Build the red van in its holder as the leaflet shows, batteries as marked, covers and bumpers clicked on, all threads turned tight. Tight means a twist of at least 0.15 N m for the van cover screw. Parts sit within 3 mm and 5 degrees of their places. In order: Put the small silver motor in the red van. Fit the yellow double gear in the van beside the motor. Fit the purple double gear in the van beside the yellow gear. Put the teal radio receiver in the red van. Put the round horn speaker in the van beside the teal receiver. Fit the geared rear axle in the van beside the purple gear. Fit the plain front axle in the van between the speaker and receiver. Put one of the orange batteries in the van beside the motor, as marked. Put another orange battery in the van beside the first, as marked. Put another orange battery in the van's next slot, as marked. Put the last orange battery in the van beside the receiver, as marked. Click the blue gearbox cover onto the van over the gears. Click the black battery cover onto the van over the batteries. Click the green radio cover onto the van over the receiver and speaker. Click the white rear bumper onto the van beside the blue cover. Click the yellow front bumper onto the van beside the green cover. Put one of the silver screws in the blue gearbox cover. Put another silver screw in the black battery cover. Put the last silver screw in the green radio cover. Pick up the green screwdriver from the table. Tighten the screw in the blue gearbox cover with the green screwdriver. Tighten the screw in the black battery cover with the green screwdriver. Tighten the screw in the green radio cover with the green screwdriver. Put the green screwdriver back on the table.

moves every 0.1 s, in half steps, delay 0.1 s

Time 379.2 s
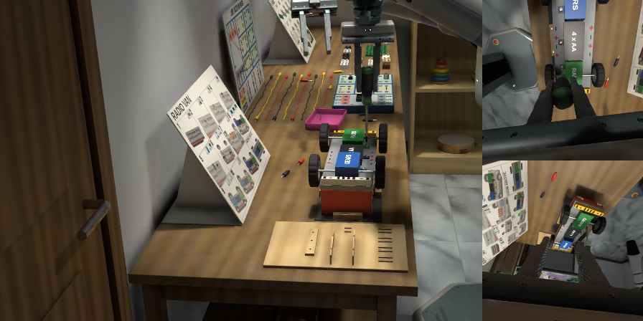C522 R543615744499575434600500498051e601592845 L570631698500600500400500499030e572545615

L503496497502368501500
L503496497500368500500e537446522
L503498497501368498500
L503498497501366498500e543444529
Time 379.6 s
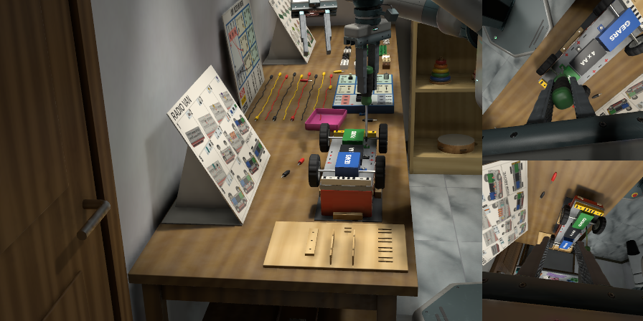C522 R543615744499575434600500498051e601592845 L570631697499600500431500428030e578536617

L503498497502366501500
L503498497500366500500
L503498497502368501500e549444541
L503498499500374500500
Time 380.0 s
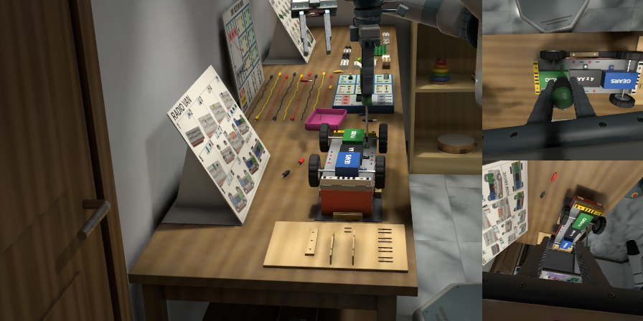C522 R543615744499575434600500498051e601592845 L570631697500600500504500400029e586526622

L501504498500412500500
L503510499500454500500
L501512496
L501512496
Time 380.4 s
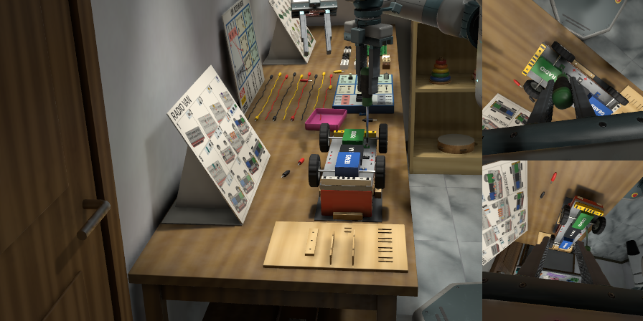C522 R543615744499575434600500498051e601592845 L570631697500600500558500418029e592519628

L503510497
L503508497
hold
L503504497498500499500
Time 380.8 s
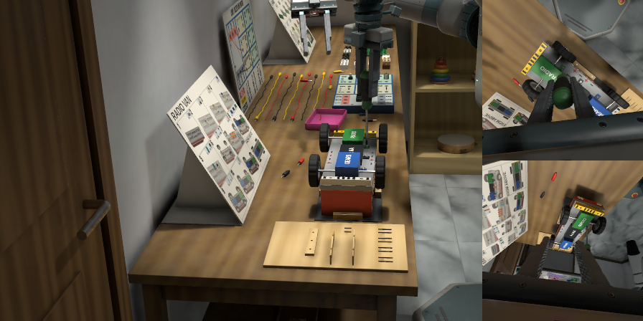C522 R543615744499575434600500498051e601592845 L570633697499600501559501419029e592519628

hold
hold
L503506497498544499500
L501506496498590499500e457544471
L501506496498624499500
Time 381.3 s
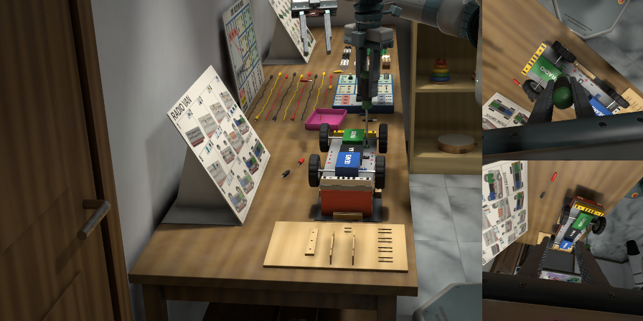C522 R543615744499575434600500498051e601592845 L570633698499600501555501416029e591520628

L500506496498634499500e443566459
L500506496498636499500e443566464
L500506496500636500500
L501506498500636500500e452564474
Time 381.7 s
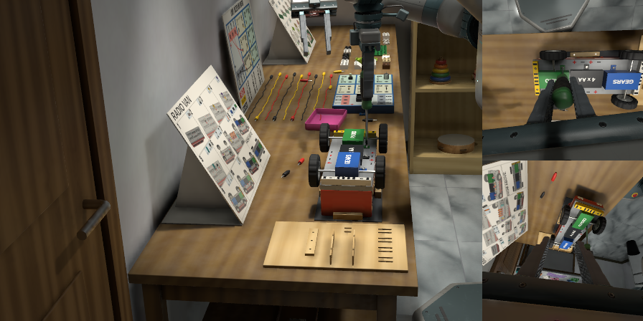C522 R543615744499575434600500498051e601592845 L570633698499600500493500400029e582529621

L501506498500638500500
L501506498499638502500e459562483
L501506498499638502500
L501506498500636500500e462562486
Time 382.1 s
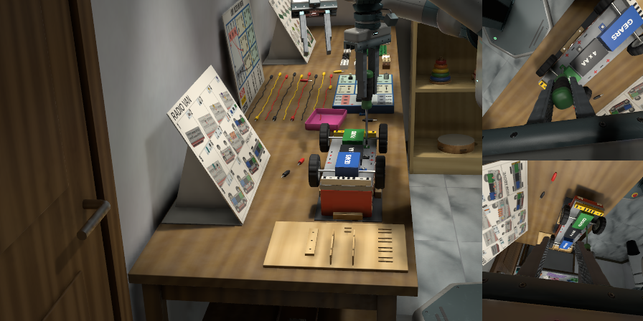C522 R543615744499575434600500498051e601592845 L570633698500600500417500444029e575539617

L501506498500636500500
L503506499500636500500e469558493
L503506499500638500500
L503506499500638500500e472556494
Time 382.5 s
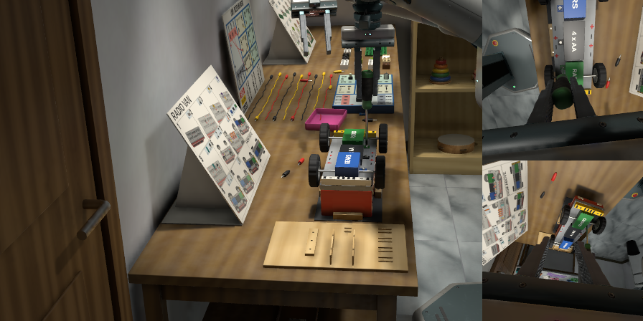C522 R543615744499575434600500498051e601592845 L570633698500600500402500520029e570549614

L503506499500638500500
L503506499500636500500e474556495
L504506500500636500500
L503506497501636498500e479554494
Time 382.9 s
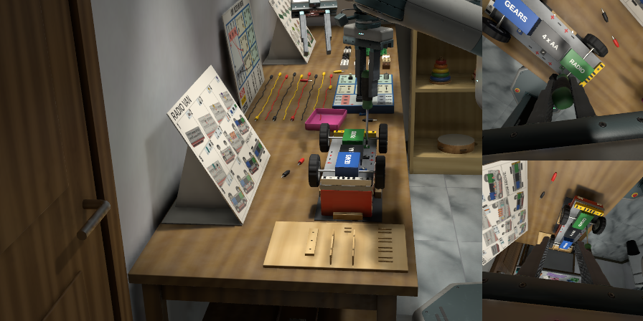C522 R543615744499575434600500498051e601592845 L570633698499600500447500585029e566557614

L503506497501638498500
L503506497501638498500e481554495
L505506498501638498500
L505506498501638498500e484550498
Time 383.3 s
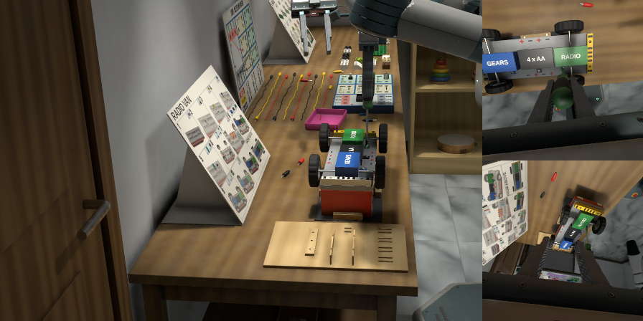C522 R543615744499575434600500498051e601592845 L570633698499600500525501597029e562565614

L504506495501630498500
L504506495501592498500
L503506497501550498500
hold
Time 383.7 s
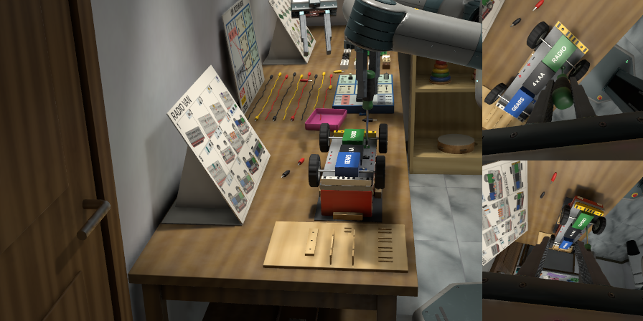C522 R543615744499575434600500498051e601592845 L570633698499600500583501555029e560571614

hold
hold
L503496497501494498500
L503486497501490498500
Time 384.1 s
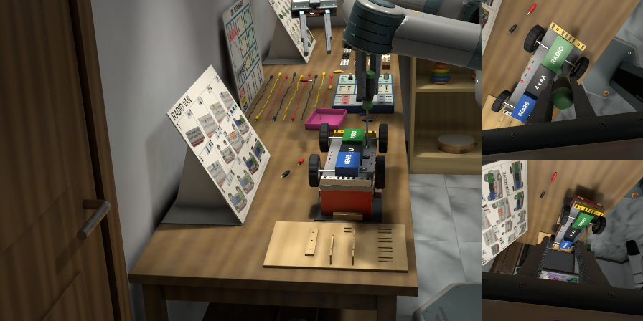C522 R543615744499575434600500498051e601592845 L570633698499600500587501549029e560572614

L505480498501490498500
L505478498501488498500
L503488499500454500500e506478500
L501494498500414500500e511466498
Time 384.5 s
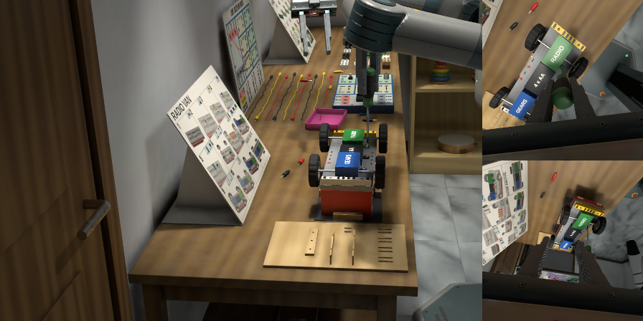C522 R543615744499575434600500498051e601592845 L571631698500600500584500554029e561570614

L501498498500382500500
L501496498500370500500
L500498500502368501500e516460497
L500498500500368500500
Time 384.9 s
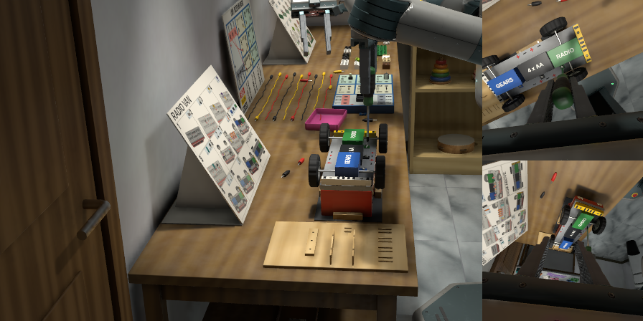C522 R543615744499575434600500498051e601592845 L571631698500600500540500592029e563564613

L501498498500368500500e519454501
L501498498500366500500
L501496498502366501500e523452502
L501496498502366501500
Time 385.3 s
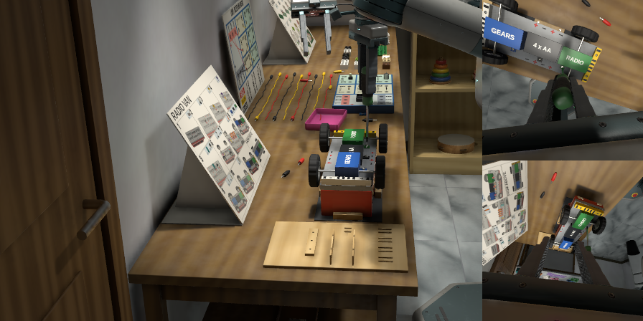C522 R543615744499575434600500498051e601592845 L570631698500600500462500593029e566556613

L501496496500368500500e526450505
L501498496500368500500
L501498496500366500500e528450510
L501498496502366501500
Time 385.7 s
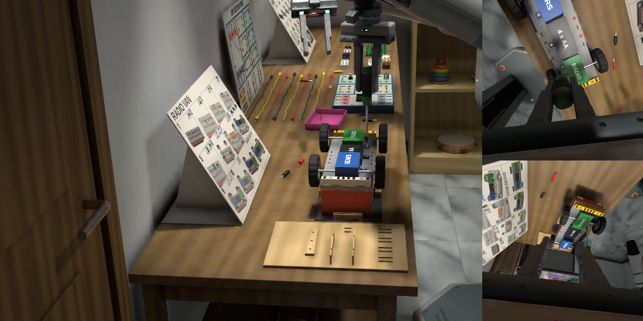C522 R543615744499575434600500498051e601592845 L570631698500600500407500538029e570548614

L501498496503366499500e531448514
L503498497503368499500
L503498497501368498500e537444522
L503498497500368500500
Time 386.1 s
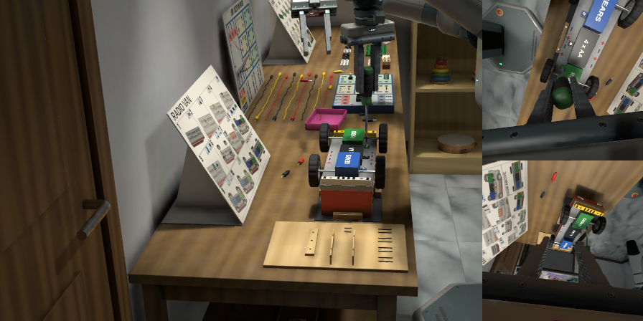C522 R543615744499575434600500498051e601592845 L570631697500600500408500460029e576538616

L501496496500366500500
L503496497500366500500e544444531
L503498497500366500500
L503498497502368501500e550442542
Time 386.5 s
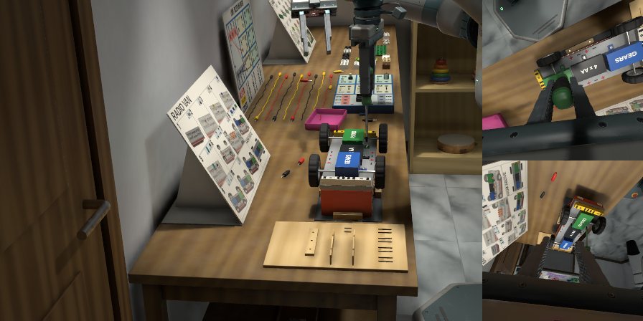C522 R543615744499575434600500498051e601592845 L570631697500600500465500406029e583529620

L503498499502368501500
L503498497502374501500
L503504499500412500500
L503510499500454500500
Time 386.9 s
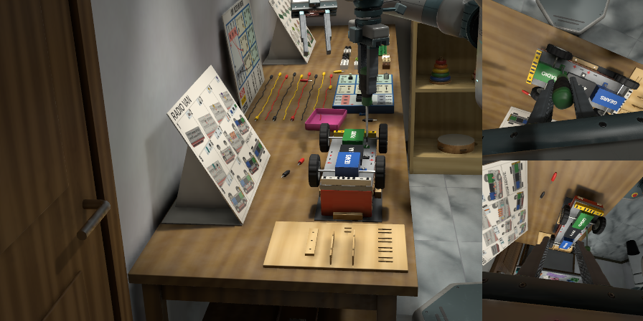C522 R543615744499575434600500498051e601592845 L570631697500600500541500409029e592519627

L501512498e486512503
L501512496e479520492
L501510496e479518492
L503508497
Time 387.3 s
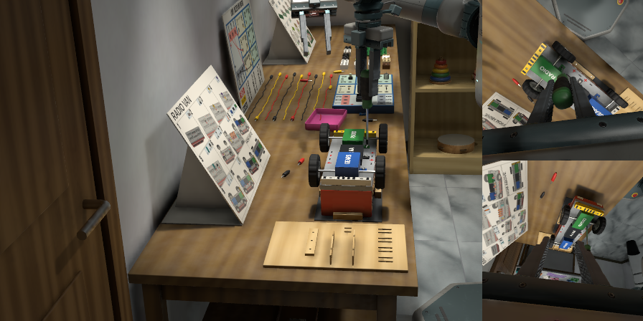C522 R543615744499575434600500498051e601592845 L570633697500600500559500419029e593518629

hold
hold
hold
hold
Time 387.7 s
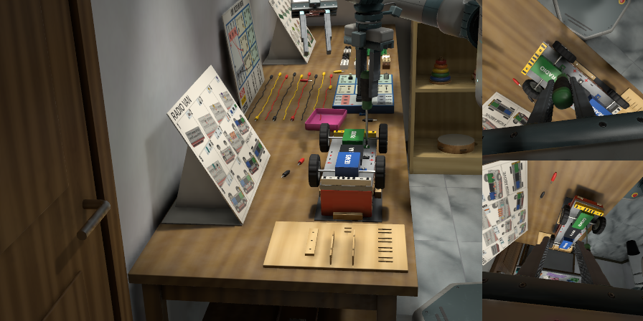C522 R543615744499575434600500498051e601592845 L570633697499600501559501419029e592519629

hold
L503506497498544499500
L501506496498588499500
L501506496498622499500e443562459
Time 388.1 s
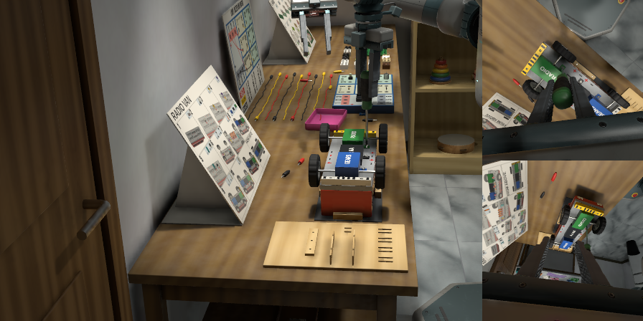C522 R543615744499575434600500498051e601592845 L570633698499600501555501416029e591520628

L500506496499632497500
L500506496500636500500e447566465
L501506496500636500500
L501506496499636502500e454562474
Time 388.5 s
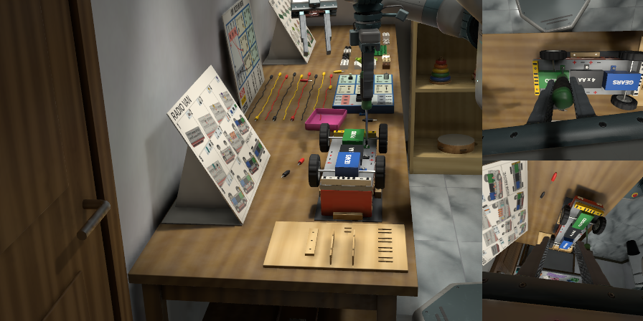C522 R543615744499575434600500498051e601592845 L570633698500600500484500401029e582530621

L501506498497636501500
L501506498498636499500e459562485
L501506498498636499500
L501506498500636500500e465560485
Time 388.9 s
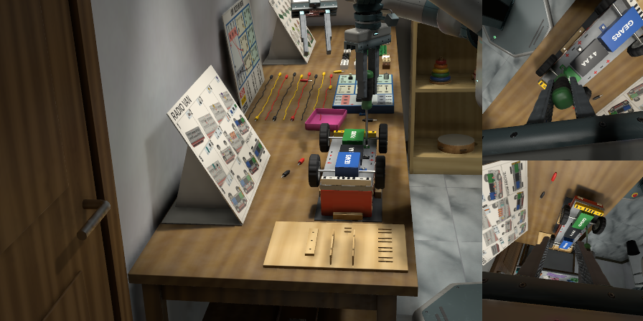C522 R543615744499575434600500498051e601592845 L570633698500600500418500442029e575539617

L503506499500636500500
L503506499500636500500e467558490
L503506499500636500500
L503506499500636500500e471556491
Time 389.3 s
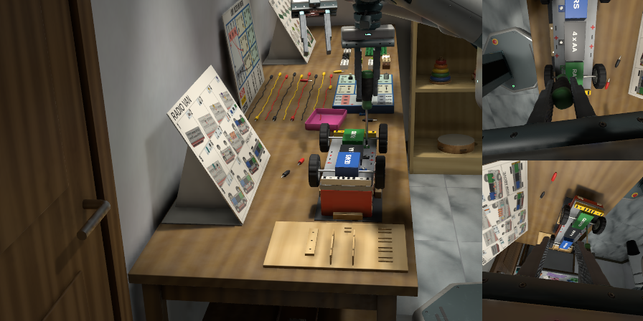C522 R543615744499575434600500498051e601592845 L570633698500600500402500518029e570548615

L503506499500630500500
L503506499500592500500
hold
L503506499503518499500
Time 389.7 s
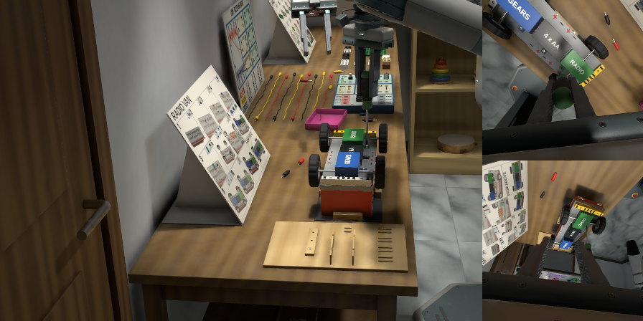C522 R543615744499575434600500498051e601592845 L570633698499600500439500579029e566556614

hold
hold
L503506499
L503506499500504500500
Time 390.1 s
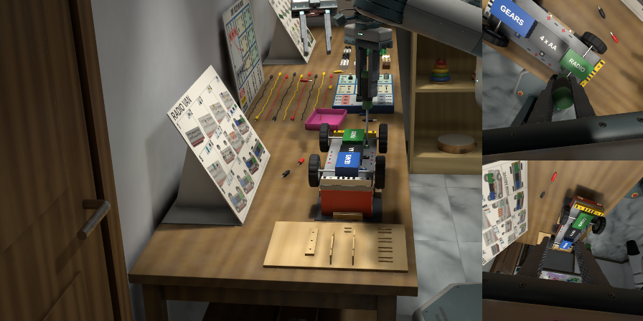C522 R543615744499575434600500498051e601592845 L570633698499600500445500584029e565557614

L503506499500514500500
L503506499500528500500e494514498
L503506499501538498500
L503506499503542499500
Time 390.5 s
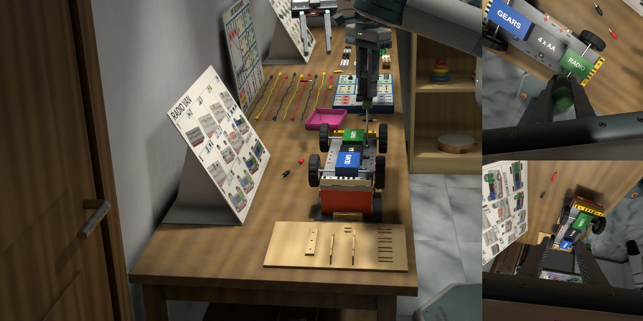C522 R543615744499575434600500498051e601592845 L570633698499600499453500588029e565558614

L503506497503544499500
L503506497503544499500
L504506500500544500500e492518499
L504506500500544500500
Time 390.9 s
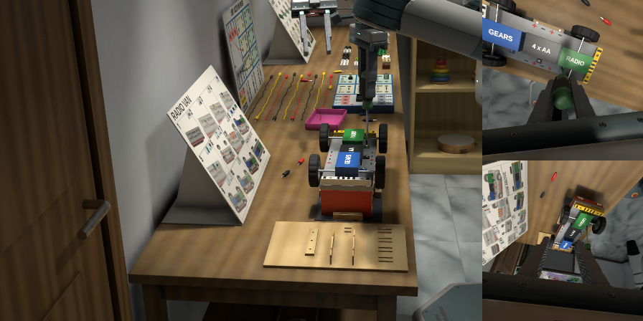C522 R543615744499575434600500498051e601592845 L570633698499600500476500597029e564560613

L504506500500544500500
L503506499501544498500
L503506499501544498500
L503506497501544498500
